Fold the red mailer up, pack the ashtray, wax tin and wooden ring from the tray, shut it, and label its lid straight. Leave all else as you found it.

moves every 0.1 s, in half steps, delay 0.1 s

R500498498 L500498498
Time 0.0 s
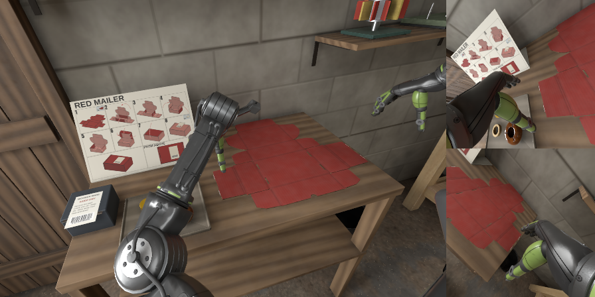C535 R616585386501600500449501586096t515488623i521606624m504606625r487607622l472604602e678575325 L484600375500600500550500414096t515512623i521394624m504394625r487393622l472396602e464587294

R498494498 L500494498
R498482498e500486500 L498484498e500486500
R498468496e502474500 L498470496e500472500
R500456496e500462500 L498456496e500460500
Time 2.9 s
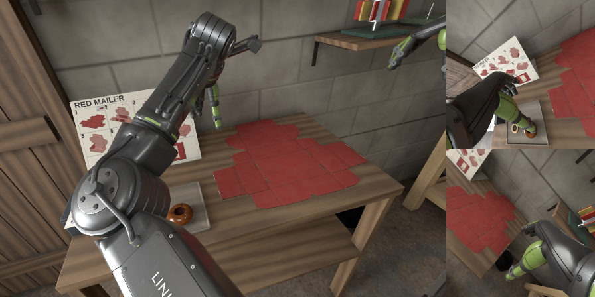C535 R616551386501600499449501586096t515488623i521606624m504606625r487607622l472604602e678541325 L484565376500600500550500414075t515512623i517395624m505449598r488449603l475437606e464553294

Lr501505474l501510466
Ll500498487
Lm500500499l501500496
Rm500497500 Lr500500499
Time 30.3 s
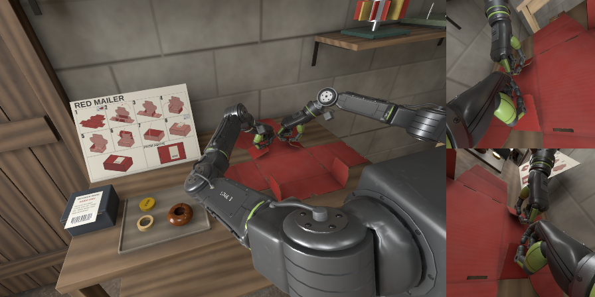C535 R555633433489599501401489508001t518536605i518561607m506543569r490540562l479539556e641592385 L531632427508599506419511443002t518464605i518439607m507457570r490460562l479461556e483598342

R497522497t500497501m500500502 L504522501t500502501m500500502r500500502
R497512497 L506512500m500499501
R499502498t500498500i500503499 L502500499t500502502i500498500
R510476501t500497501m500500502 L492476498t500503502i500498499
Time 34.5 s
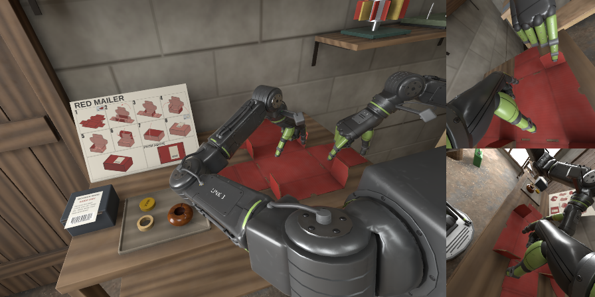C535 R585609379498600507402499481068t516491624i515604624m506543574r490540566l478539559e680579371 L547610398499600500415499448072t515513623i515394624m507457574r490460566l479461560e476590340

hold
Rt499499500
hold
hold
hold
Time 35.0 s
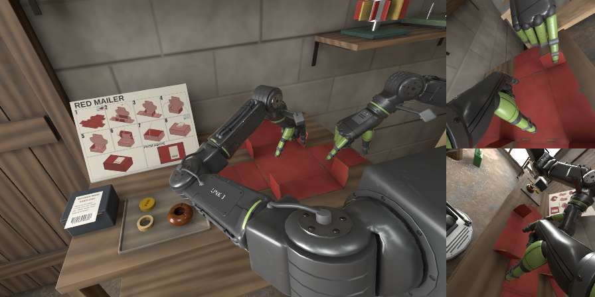C535 R585609379498600507402499481072t515488623i515606623m506543574r490540566l478539559e680579371 L547610398499600500415499448072t515513623i515394624m507457574r490460566l479461560e476590340

hold
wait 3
R501500498t500503501i500497501 L496538499500502500500t500498501i500501501
R501502498t500506501i500494502 L494578498
R499504498t500507502i500488503 L494594498
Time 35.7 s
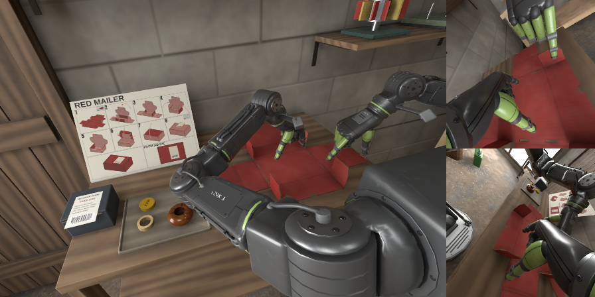C535 R585609379498600507402499481068t515490624i515603624m506543574r490540566l478539559e680579371 L547619398499600499414499449070t515511623i515396624m507457574r490460566l479461560e475594338

R499502498t500504501i500493501 L496584499
R499502498t500504501i500496501 L499556498
R501504498t500510501i500493501m500500497r500500498l501501498 L499526498
R501504498t500503499i500498499m500501500r500500501l501500500 L499514498
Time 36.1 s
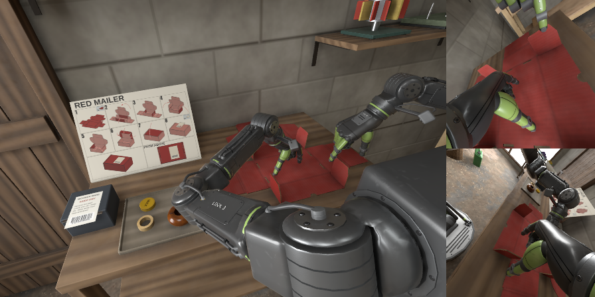C535 R585610379498600507402499481056t515497625i515595626m506543574r490540566l479539559e680579371 L546632398499600500414499449069t515511624i515396624m507457574r490460566l479461560e476601335

R499504498t500506499i500499499m500500501r500500501l500500501 L501514498
R498504499t500500499i500501499r500500501 L501516498500502500500
R500504500t500504500i500496500 L499520498
R500506500t500504500 L499520498498500501500
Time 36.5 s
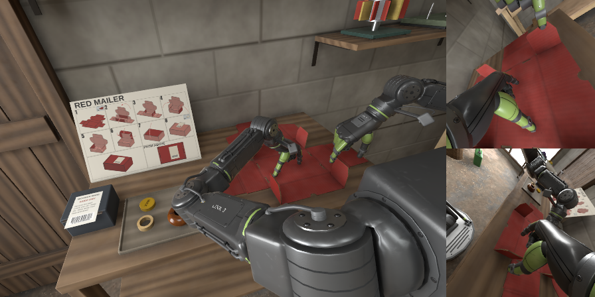C535 R585611379498600507402499481050t515502625i515592626m506543574r490540566l478539560e680580370 L547633398500600501414501449070t515512623i515396624m507457574r490460566l479461560e476602334

R499506502500502500500 Li501500500
R499508502t500504500i500496500
R500510500t500504500 Lt500498501
R500512500t500504500i500496500 Lt500497501
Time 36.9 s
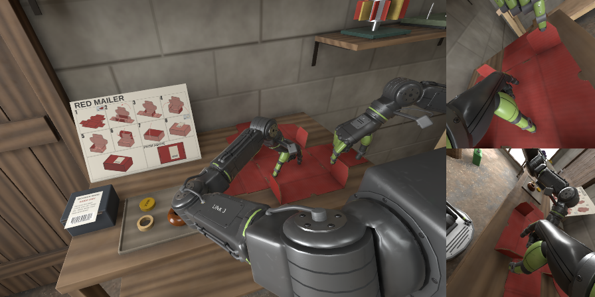C535 R585613379498600507402499481043t515507625i515586626m506543574r490540566l478539560e681581370 L547633399500600501414501449071t515512623i515396624m507457574r490460566l479461560e475602334

R500512500t500509500i500491500 L499520496
R499514502t500503500i500496500m500500499l501500499 Lt500496501i501501500
R500518500t500510499i500490499m500500497r500500497l501500497 Li501503501
R500522500t500502500i500495500m500501500r500500499l501500500 Lt500496501i501504501
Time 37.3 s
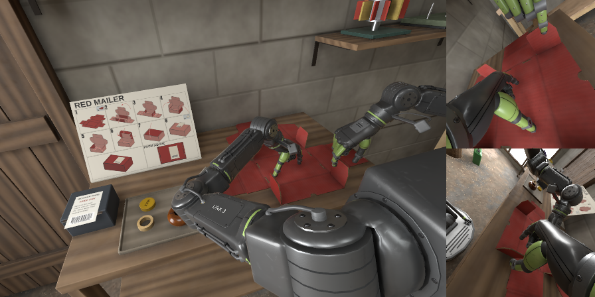C535 R585617379498600507402499481032t515514624i515579626m506543573r490540566l479539559e681582369 L547633399500600501414501449071t515512623i515396624m507457574r490460566l479461560e475602334

R500524500t500508500i500495500m500500501r500500501l500500501 Li501506502
R499524502t500503500i500496500r500500502 Lt500495501i501507502
R500524500t500509500i500495500 Lt500494502i501509503
R500518500t500504500i500495500 Li502510503
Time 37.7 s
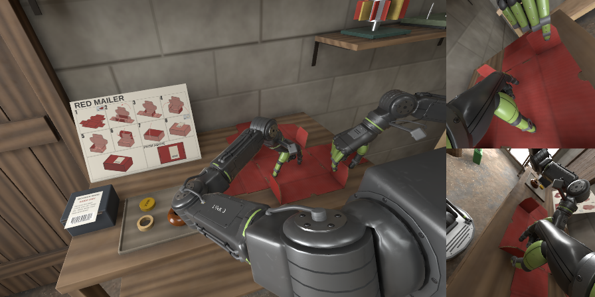C535 R585622379498600507402499481022t515520624i515573625m506543574r490540566l479539560e681584369 L547633399501600501414501449071t515513623i515397624m507457574r490460566l479461560e475602334

R498512499t500504500i500495500 Lt500493502i502511503
Rt499500500i500498500 Li502512503
Rt500507499i500493499m500500499r500500499l500500499 Lt500492502
Rt500504500i500495500m500501500r500500499l501500500 Li502512503
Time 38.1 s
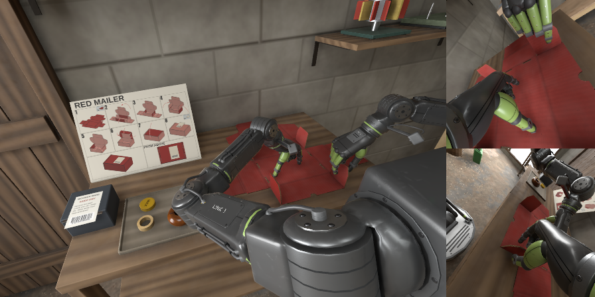C535 R585624379498600507402499481016t515525624i515568625m506543574r490540566l479539560e681585368 L547633399501600502414502449070t515513623i515398625m507457574r490460566l479461560e475602334

Rt500504500r500500499
R500500500t500501500i500498500m500500501 Lt500491503
Rt500510498i501490497m500500498r500500498l500500498 Lt500490503
Rt500502499i500497499m500499500r500500501l499500500
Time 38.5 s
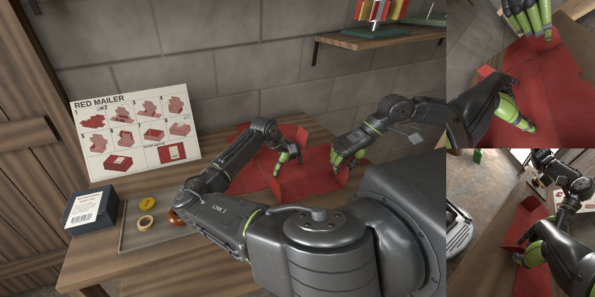C535 R585624379498600507402499481008t515530624i516562625m506544574r490540565l479539559e681585368 L547633399501600502414502449070t515513623i515398625m507457574r490460566l479461560e475602334

Rt501507498i501492498m500500498r500500499l500500499 Lt500489503
Rt500498501i499503501m500500501r500500501l500500501
Rt501507498i501494498m500500499r500500499l501500499
Rt501515495i502488495m500500497r500500497l501500497 Lt500489503
Rt502519493i503483493
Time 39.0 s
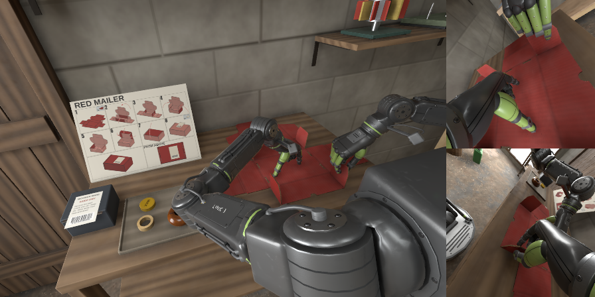C535 R585624379498600507402499481000t516536623i516556623m506543573r490540565l479539559e681585368 L547633399501600502414501449070t515512623i515398625m507457574r490460566l479461560e475602334

Rt501514495i502488495m500500497r500500497 Li501513503
Ri502488495m500500497r500500497l501500498 Lt500488503
Rm500500497l500501498
Rt502514495i503487495m500500497r500500497l500500498
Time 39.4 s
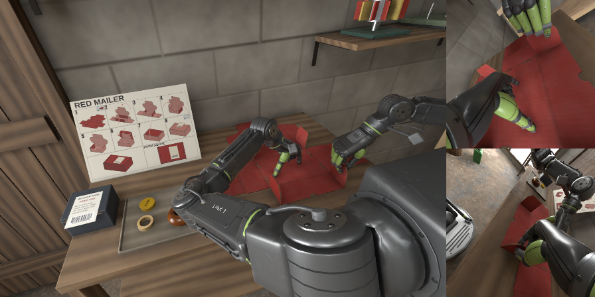C535 R585624379498600507402499481000t516540622i517553622m506544569r490540561l479539555e681585368 L547633399501600501414501449069t515512623i515398625m507457574r490460566l479461560e475602334

Rm500500497r500501497l500500498
Ri502486494m500500497l500501498 Lt500488503
Rt501515494i500484493m500500497
Rm500501498r499501498l500501499
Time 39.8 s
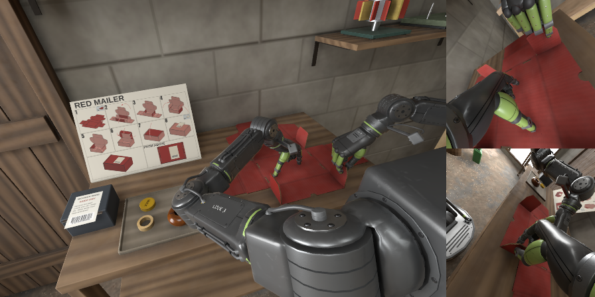C535 R585624380498600507402499481000t517540622i518553623m507544565r490541558l479540553e681585368 L547633399501600501414501449069t515511623i515398625m507457574r490460566l479461560e476602334

Lt500488503
Rt502516494m500501499r500501499l500501499
hold
Rr500502499
L497526495t500487503
R500500500 L497532495
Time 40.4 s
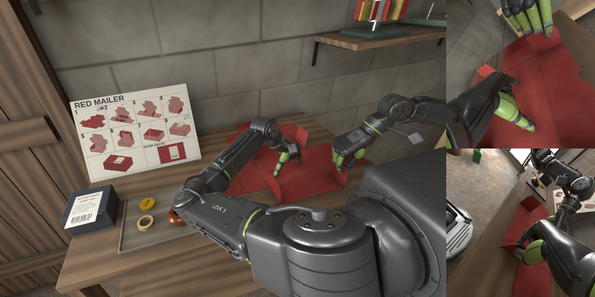C535 R585624380498600507402499482000t517540622i520553624m506545563r490543556l478542551e681585368 L547633399501600502414501449068t515511623i515398625m507457574r490460566l479461560e476602334

R499498502 Li502512502
R498494506498500499500
R496488515496500499500t502516493i500483492
R492484521496500499500
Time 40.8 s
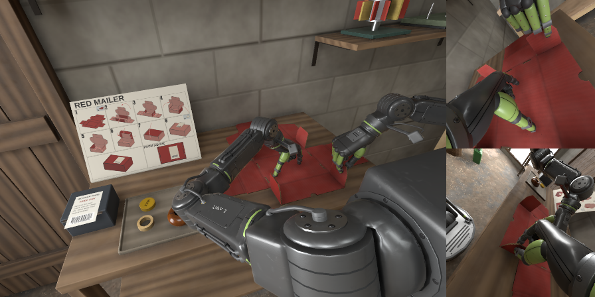C535 R585623381498600505402500482000t517540623i520553624m506545563r490543556l478542551e680585369 L547633399501600502414502449069t515511623i515398624m507457574r490460566l479461560e476602334

R491484525496500499500
R493484527496500499500
R492486529496500499500 Lt501486503
R492488531496500499500
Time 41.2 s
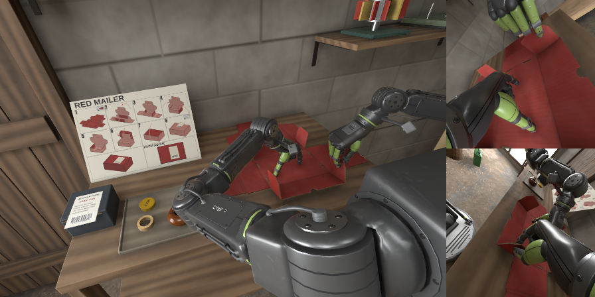C535 R583620385499600502402500481000t519540623i522552624m506545563r490543556l478542551e677584372 L547633399501600502414502449069t515511623i515398624m507457574r490460566l479461560e476602334

R491492533 Li502513503
R491494533498500499500t501517493i499483491
R492498535496500499500 Lt501485504
R492502535496500499500
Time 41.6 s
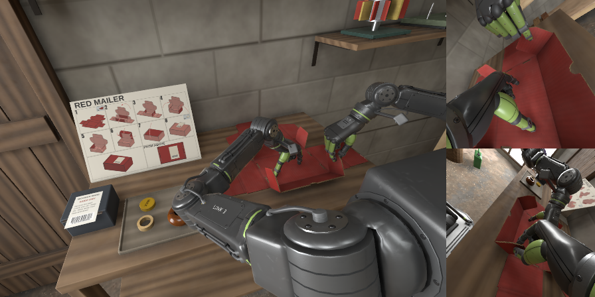C535 R582619391500600499402500481000t518540623i517552623m507545563r490543556l478542551e674585374 L547633399500600502414501449069t515511623i515398624m507457574r490460566l479461560e476602334

R491506533496500499500i503485493e485498510
R491510533e485498510
R491512533498500499500
R493516531496500499500
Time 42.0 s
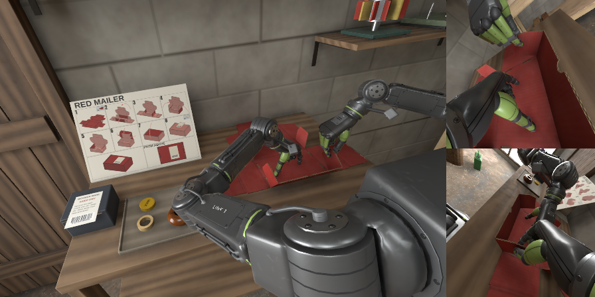C535 R580620396500600496402500481000t518540623i518552623m507545563r490543556l478542551e670584377 L547633399500600502414501449068t515511623i515398624m507457574r490460566l479461560e476602334

R494520529496500499500
R494522528496502499500
R494526523
R495526519498500499500
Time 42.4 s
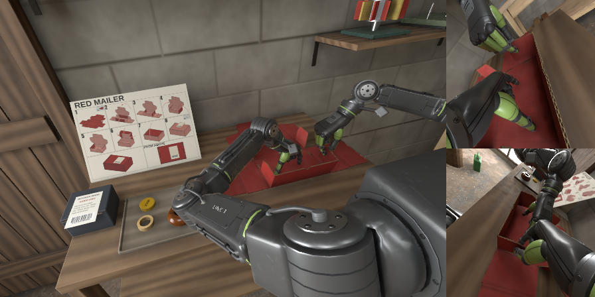C535 R579623402500600494402499482000t518540623i518552623m507545563r490543556l478542551e667586378 L547633399501600502414501449068t515510624i515398624m507457574r490460566l479461560e476602334

R497520512 Lt501486503
hold
Li502513503
R502510501 Lt501485504
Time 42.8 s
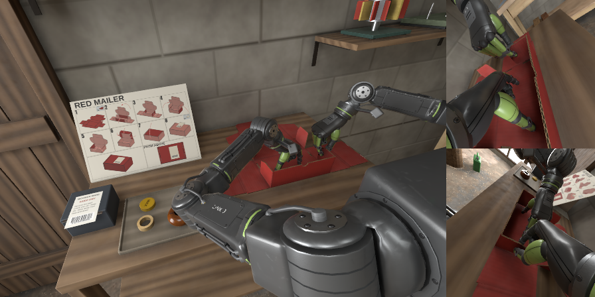C535 R578624403500600493402499481000t518540623i518552623m507545563r490543556l478542551e666587379 L547633399500600502414501449069t515511623i515398624m507457574r490460566l479461560e476602334

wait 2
R500508500
R500506500t500512496i501489496
Rt500504499i500496499
R501504502t500499500i500501500
R497502520t501497500i501503500
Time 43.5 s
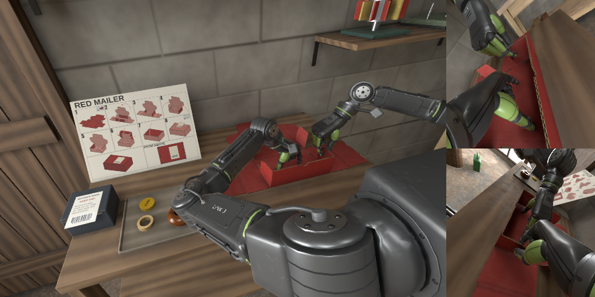C535 R578624403501600493402499481000t517539623i517553624m507545563r490543556l478542551e666587379 L547633399501600502414501449068t515511624i515398625m507457574r490460566l479461560e476602334

R489498539t501501499i501500499
R486494552t500499500i500501500
R485492556t499493501i499507501m500499503r500498502l500499501 L497532495
R485492556502500501500t498488501i498512501m500500504r500499504l501497503
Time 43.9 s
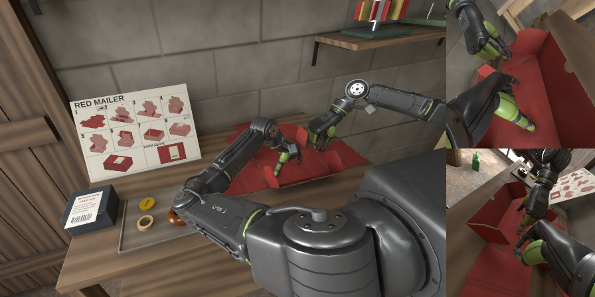C535 R576623412501600493402499481000t518538623i518554624m507545563r490543556l478542551e659586382 L547633399501600502414501449068t515511624i516398625m507457574r490460566l479461560e476602334

R485494554504500499500t498491501i498510501m500499508r500497505l501498505
R485498556510498501500t498494501i498507501r500499506l500499503
R484500560516498502500t499499501i499502501m500501504l500500502e468488512
R482504574521496506500t499500500m500500502r500500504l500500502e461490512
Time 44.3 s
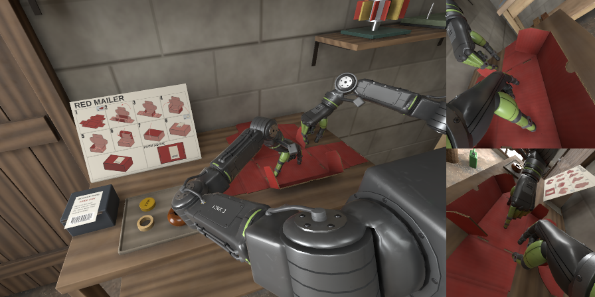C535 R573623424500600498402500480013t516527624i515566625m507544571r490540562l478539555e650584385 L547633399501600502414501449068t515511624i516398625m507457574r490460566l479461560e476602334

R480506582528496506500t500503500i500497500m500500504r500500503l501500504e458494511
R484506560522498504500t500508499i500495499m500499503e466498509 Li501513503
R492502531512498503500t500501500i500499500e484498504
Rt500508498i501493498m500500499r500500499l500500499
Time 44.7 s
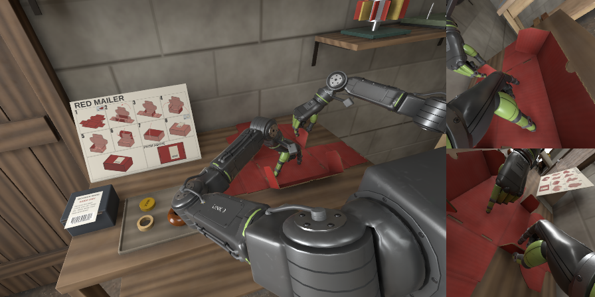C535 R569624438497599512402500478007t515531624i515563625m507543574r490540566l479539559e643583387 L547633399501600502414501449068t516511624i516398625m507457574r490460566l479461560e476602334

Rt500498500i500500501m499500500r500500501l500500501
hold
Rt500499501i500500501r500500501l500500501
Rt500505499i500495498r500500499l500500499 Lt500485503
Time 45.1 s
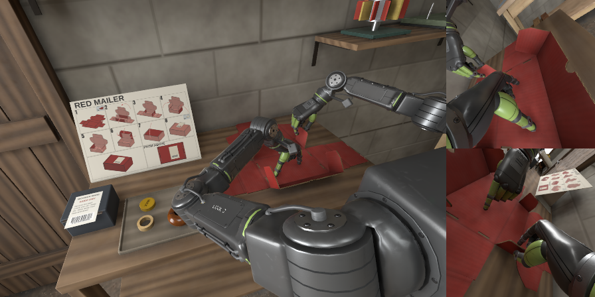C535 R569624439496599513403499478007t515531624i515563626m506543574r490540566l479539560e643583387 L547633399501600502414501449068t516511624i516398625m507457574r490460566l479461560e476602334

Rt500502500i500498499r500500499l500500499
Rt500506498i501493498m500500499
Rt501510497i502489497m501500497r500500497l501500497
Rt502516494i503483494
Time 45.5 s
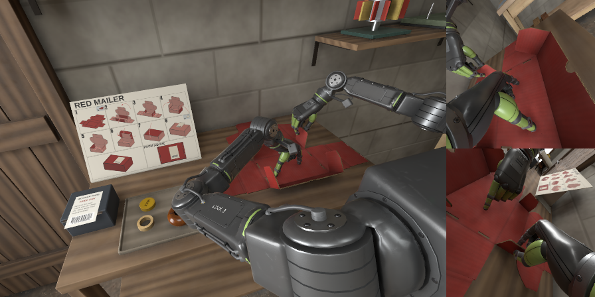C535 R569624439496599514403499478000t515536623i516557624m506543573r490540565l479539559e644583387 L547633399501600502414501449068t515511623i516398625m507457574r490460566l479461560e476602334

R499500502t501515494i502486494m500500497r500500497 Li500513503
Ri502487494m500500497r500500497l501501498
Rm500500497l501501498
Rt501514495i502486494m500500497r500500497l500500498 Lt500485504
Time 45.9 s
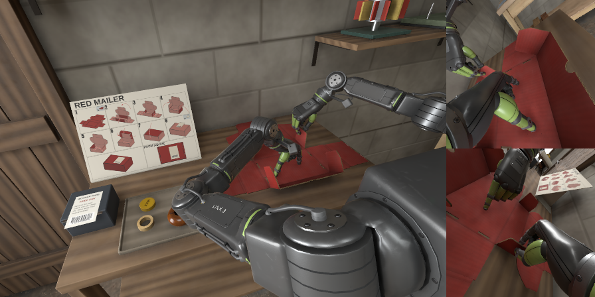C535 R569624439496599514403499478000t516540622i517552623m507544569r490540561l479540555e643583387 L547633399500600502414501449068t515511623i515398625m507457574r490460566l479461560e476602334

Rm500500497r500500497l500500498
Rm500500497l500500498
hold
Rt502515494i503485494m500500497r500501498l500501498
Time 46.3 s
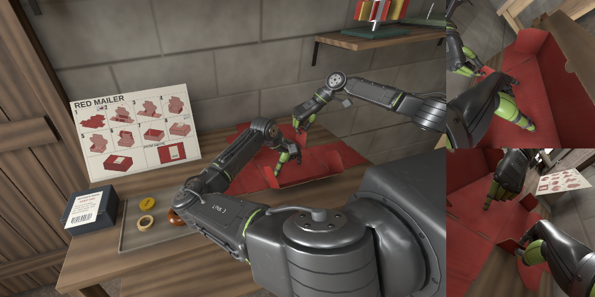C535 R569624439496599514403499478000t516540622i517552623m507544566r491540558l479540553e643583387 L547633399501600502414501449068t515511624i515398625m507457574r490460566l479461560e476602334

hold
hold
Rt501516494i501484493m500501499r499501499l500501499
R501502498 Lt500484503i501512502
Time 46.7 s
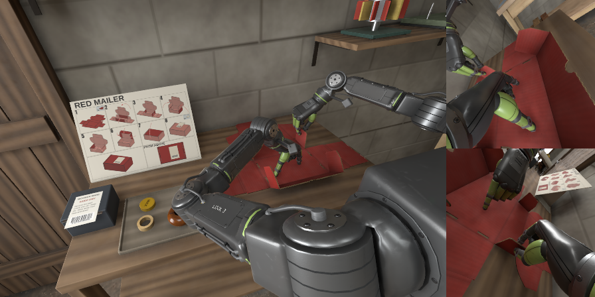C535 R569624439496599514403499478000t517539623i519552624m507544563r490541557l479541551e643583387 L547633399501600502414501449068t515511624i515398625m507457574r490460566l479461560e476602334

R501500496
R503498497502500499500i503485493r500502499
R503492490504500499500
R505486483508500502500
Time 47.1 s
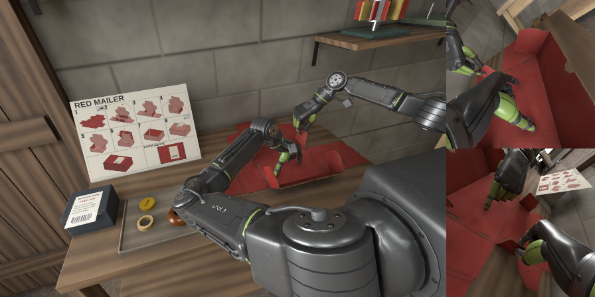C535 R570623438497599515403500478000t515539623i517552624m507545563r490543556l478542551e645583387 L547633399501600501414501449069t515511623i515398624m507457574r490460566l479461560e476602334

R506484477510500503500 Li501513503
R507486475510500503500
R507486473508500502500t503517493i503483492
R506486471508500502500 Li501513503
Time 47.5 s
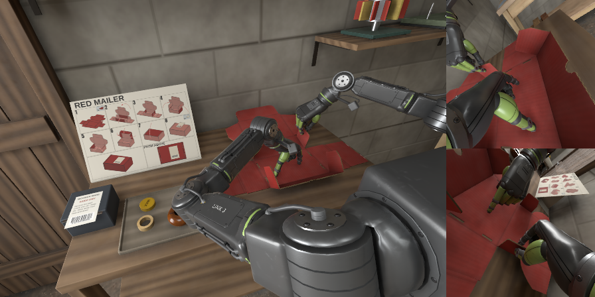C535 R571621433495597523402500478000t515540623i517552624m507545563r490543556l478542551e653584385 L547633399501600501414501449069t515511623i515398625m507457574r490460566l479461560e476602334

R507490469508500502500
R507492467510500503500 Lt499485504
R509494467510500503500 Lt499486503
R507498469508500502500 Lt499487503
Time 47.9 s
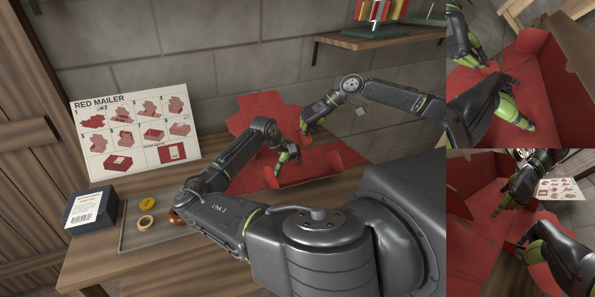C535 R572620428493595530402500478000t515540623i519552624m507545563r490543556l478542551e660585382 L547633399501600502414502449068t515511623i515398625m507457574r490460566l479461560e476602334

R507500469508498502500
R507504469508498502500 Lt499487503
R507506469508500502500e528496487
R507508469t505517494e524498488 Lt499488503
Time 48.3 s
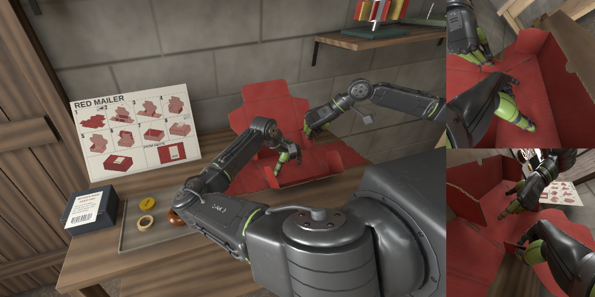C535 R574621422492593536402500478000t514540623i519552624m507545563r490543556l478542551e666585379 L547633399501600502414502449069t515511623i515398625m507457574r490460566l479461560e476602334

R506510471e520502489
R506512472
R505516474500498500500
R504520476
